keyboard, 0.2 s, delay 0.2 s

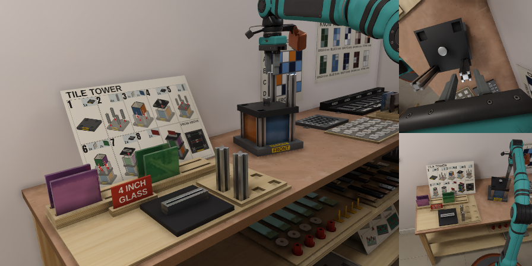R 258 112 1184, 0 100 0, -34 0 94, 38. Base. Camera 371, -1 27 96, 100 5 0

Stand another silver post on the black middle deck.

> a13 r10 s25 q1
